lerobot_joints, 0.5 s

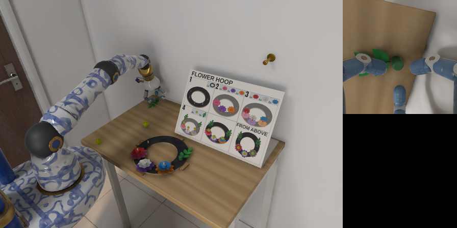R joints -10 71 16 43 -24 53 45, 745 181 25, 28 1 -96, 91 -34 26, 36, tips 0 -28 132, 22 10 132, -23 13 132. Torso joints 516. Base. Camera -163 -756 777, 61 57 -56, 64 -77 -8
{"j1.pos": -10.4, "j2.pos": 70.8, "j3.pos": 16.4, "j4.pos": 42.6, "j5.pos": -23.7, "j6.pos": 53.2, "j7.pos": 45.3, "grip.pos": 26, "thumb_x.pos": 0.0, "thumb_y.pos": -27.7, "thumb_z.pos": 132.2, "index_x.pos": 22.3, "index_y.pos": 10.2, "index_z.pos": 132.4, "middle_x.pos": -22.9, "middle_y.pos": 12.9, "middle_z.pos": 132.5, "t1.pos": 515.9, "forward.pos": 0.0, "left.pos": 0.0, "turn_left.pos": 0.0}

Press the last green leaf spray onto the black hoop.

{"j1.pos": -11.4, "j2.pos": 76.6, "j3.pos": 16.6, "j4.pos": 33.7, "j5.pos": -23.1, "j6.pos": 57.0, "j7.pos": 43.8, "grip.pos": 15, "thumb_x.pos": 0.0, "thumb_y.pos": -20.7, "thumb_z.pos": 132.3, "index_x.pos": 12.8, "index_y.pos": 6.8, "index_z.pos": 132.8, "middle_x.pos": -15.5, "middle_y.pos": 9.2, "middle_z.pos": 132.5, "t1.pos": 515.7, "forward.pos": 0.0, "left.pos": 0.0, "turn_left.pos": 0.0}
